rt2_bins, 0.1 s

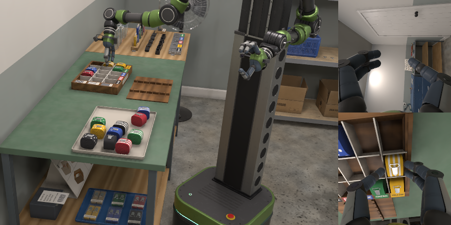R 283 -669 65, -3 -2 -100, -84 -54 3, 42, tips 0 -30 145, 12 29 146, -12 29 147. L 441 220 349, 99 -6 16, 17 11 -98, 55, tips 0 37 135, 12 -35 135, -12 -36 136. Base. Camera 1756 951 845, -70 -56 -44, -65 76 7

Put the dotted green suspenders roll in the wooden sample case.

0 133 133 133 128 128 128 169 128 128 128 128 128 128 128 128 128 128 128 128 128 128 128 143 128 128 128 128 128 128 128 128 128 128 128 128
